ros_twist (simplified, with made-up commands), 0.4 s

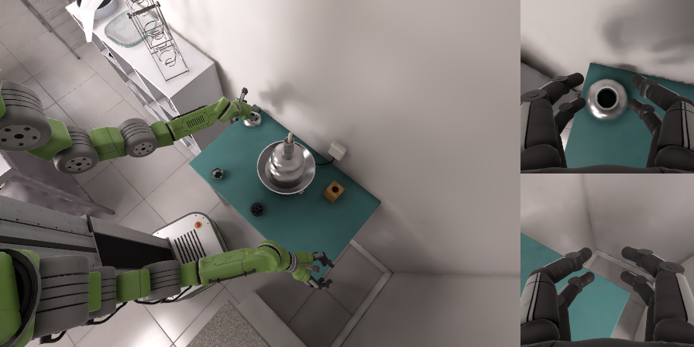R 588 -429 108, 61 -54 -57, -66 -75 0, 36, tips 19 -26 146, 18 26 146, -18 26 147, -18 -26 147. L 674 312 94, 55 33 -77, 51 -86 0, 59, tips 18 37 146, 18 -38 146, -18 -38 146, -18 38 146. Base. Camera 424 -336 1065, 14 34 -93, 88 -47 -4

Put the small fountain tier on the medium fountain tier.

right_twist: {linear: {x: 0.000, y: 0.000, z: 0.000}, angular: {x: 0.00, y: 0.00, z: 0.00}}
right_gripper: {position: 0.037}
right_thumb: {thumb_x: 0.000, thumb_y: 0.000, thumb_z: 0.000}
right_index: {index_x: 0.000, index_y: 0.000, index_z: 0.000}
right_middle: {middle_x: 0.000, middle_y: 0.000, middle_z: 0.000}
right_ring: {ring_x: 0.000, ring_y: 0.000, ring_z: 0.000}
left_twist: {linear: {x: 0.021, y: 0.011, z: -0.076}, angular: {x: -0.01, y: -0.01, z: 0.00}}
left_gripper: {position: 0.059}
left_thumb: {thumb_x: 0.000, thumb_y: 0.000, thumb_z: 0.000}
left_index: {index_x: 0.000, index_y: 0.000, index_z: 0.000}
left_middle: {middle_x: 0.000, middle_y: 0.000, middle_z: 0.000}
left_ring: {ring_x: 0.000, ring_y: 0.000, ring_z: 0.000}
cmd_vel: {linear: {x: 0.000, y: 0.000}, angular: {z: 0.000}}
